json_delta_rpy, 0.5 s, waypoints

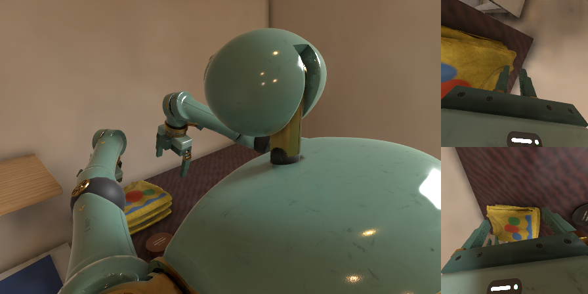R 597 -129 164, 37 3 -93, -92 -9 -37, 110. L 758 45 96, 55 8 -83, 83 11 55, 22. Base. Camera -72 265 487, 69 -64 -35, -70 -72 -6

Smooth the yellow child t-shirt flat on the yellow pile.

{"right": {"position": {"x": -0.1, "y": -0.1, "z": -0.1}}, "left": {"position": {"x": 0.3, "y": 0.4, "z": -21.4}, "rotation": {"roll": -0.1, "pitch": -0.1, "yaw": 0.0}}, "base": {"forward": 0.1, "left": 0.0, "turn_left": 0.0}}
